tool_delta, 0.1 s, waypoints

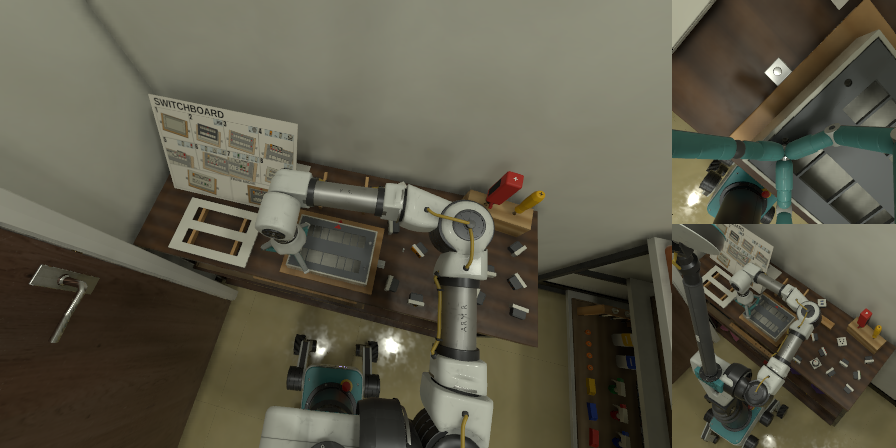R -117 822 217, 0 100 0, 100 0 2, 3, tips 0 -7 166, 7 4 167, -8 5 167. Base. Camera 862, 0 93 36, 100 0 0

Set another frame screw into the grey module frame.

R500502505500500493497t500503498i496497497m505497497 B500500500
